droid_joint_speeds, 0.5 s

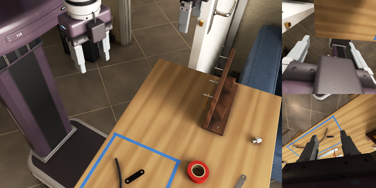R joints -24 13 16 118 0 33 40, 352 -62 324, -1 0 -100, 28 96 -1, 55. L joints 15 30 18 98 0 34 -15, 446 292 270, 0 0 -100, 0 -100 0, 94. Torso joints 877. Base. Camera 674 -374 702, -34 56 -75, 85 53 1

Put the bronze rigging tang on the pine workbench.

[-0.16, 0.41, 0.10, -0.33, 0.01, -0.29, 1.71, 0.41, 0.00, -0.01, 0.00, 0.01, 0.00, 0.00, 0.00, 0.00, 0.000, 0.000, 0.000, 0.000]
